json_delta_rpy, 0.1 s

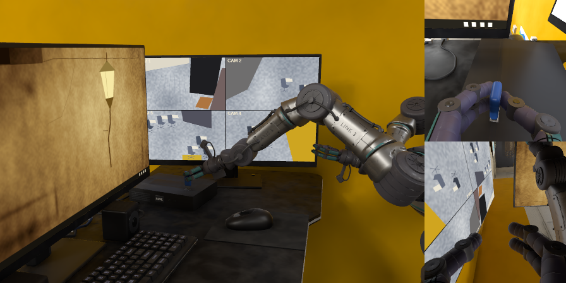R 333 113 154, 72 64 26, -67 74 0, 22, tips 0 -17 96, 8 16 97, -8 16 97. L 492 416 84, 70 56 -44, 62 -78 -2, 2, tips 0 7 95, 8 -6 97, -8 -6 96. Camera -493 910 413, 85 -49 -21, -50 -87 -1

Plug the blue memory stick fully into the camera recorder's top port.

{"left": {"position": {"x": 0.1, "y": 0.0, "z": 0.4}, "rotation": {"roll": 0.3, "pitch": 0.2, "yaw": 0.3}, "grip": 0.00}}
